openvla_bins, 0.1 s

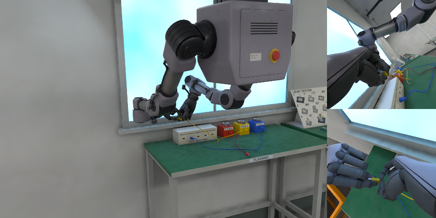R 102 64 1595, -19 77 -61, -42 50 76, 0, tips 15 38 108, 21 52 110, 5 45 64, -12 43 57, -28 39 51. L 82 44 1583, 74 49 46, -51 85 -9, 0, tips 12 -37 123, 21 -54 125, 5 -44 63, -12 -42 56, -28 -40 51. Base. Camera 555, -4 -98 -21

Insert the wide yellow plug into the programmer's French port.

128 128 128 133 135 135 0 128 128 128 128 128 128 128 128 128 128 128 128 128 128 128 128 129 129 119 126 120 0 128 128 128 128 128 128 128 128 128 128 128 128 128 128 128 128 128 128
